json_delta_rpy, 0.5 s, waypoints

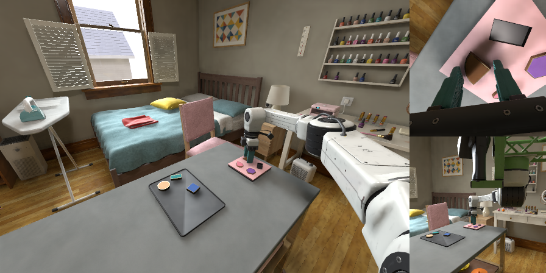R 634 -586 30, 0 0 -100, -51 86 0, 49. Base. Camera 488 115 482, 45 -78 -44, -87 -50 0

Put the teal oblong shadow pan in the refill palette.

{"arm": {"position": {"x": 34.2, "y": 39.8, "z": 34.1}, "rotation": {"roll": 0.0, "pitch": -0.1, "yaw": 0.0}, "grip": 0.42}, "base": {"forward": -0.2, "left": 0.6, "turn_left": 0.0}}
